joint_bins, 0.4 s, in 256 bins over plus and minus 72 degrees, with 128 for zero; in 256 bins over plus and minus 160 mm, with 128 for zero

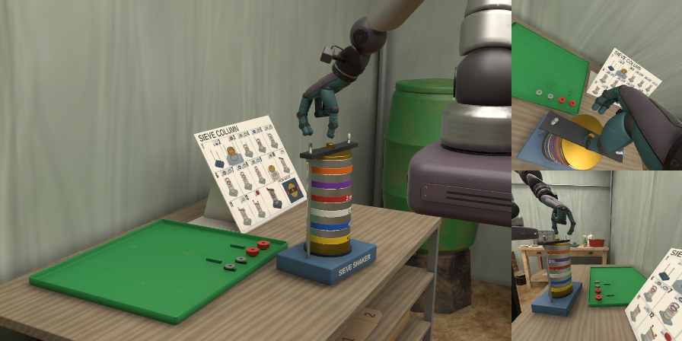R joints 78 26 50 120 -35 10 10, 448 -205 322, -2 2 -100, 97 -24 -2, 47, tips 15 16 125, 24 78 125, 6 78 125, -10 40 66, -22 39 59. Torso joints 846. Base. Camera -113 1058 551, 48 -84 -23, -87 -50 0

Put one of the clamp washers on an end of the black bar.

70 126 80 124 94 127 197 92 128 134 128 128 123 128 128 122 128 128 128 128 128 128 128 128 128 128 128
